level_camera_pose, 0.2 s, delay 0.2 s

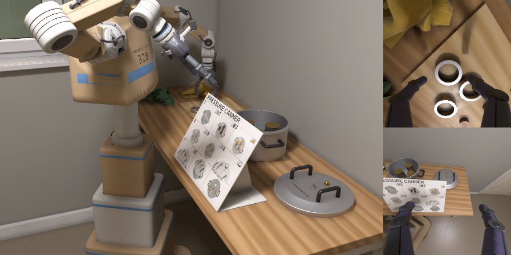R 35 334 1121, 65 74 16, 34 -9 -94, 126, tips 0 -74 146, 0 74 147. L 89 735 2115, -1 100 0, 94 1 -33, 82, tips 0 49 146, 0 -49 147. Base. Camera 801, 1 40 91, 100 -1 0
R509584530565574516534491406126t500500500i500500500 L522684779499600500594501467082t500500500i500500500 B500500500

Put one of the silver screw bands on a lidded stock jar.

R509584530565574517534491406126 L523689778499600500594501467082
